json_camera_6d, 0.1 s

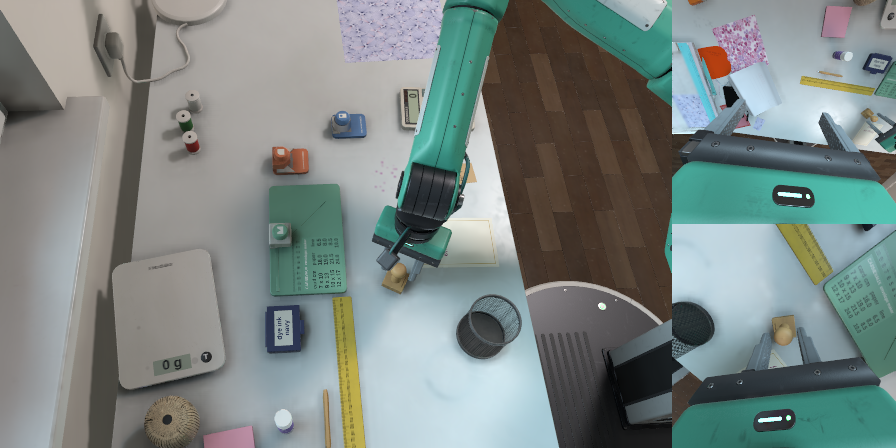R 109 74 969, -10 58 81, -92 -37 15, 38. L 33 329 547, -3 44 90, -6 -90 44, 110. Camera 1694, 3 -44 -90
{"right": {"position": [0.109, 0.074, 0.969], "rotation": [-0.388, 0.730, -0.563, -0.917, -0.369, 0.153], "gripper": 0.038}, "left": {"position": [0.033, 0.329, 0.547], "rotation": [-0.998, 0.043, -0.053, -0.062, -0.896, 0.440], "gripper": 0.110}}

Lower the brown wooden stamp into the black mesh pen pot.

{"right": {"position": [0.108, 0.077, 0.969], "rotation": [-0.388, 0.730, -0.563, -0.916, -0.371, 0.152], "gripper": 0.038}, "left": {"position": [0.033, 0.329, 0.547], "rotation": [-0.998, 0.043, -0.054, -0.062, -0.896, 0.441], "gripper": 0.110}}
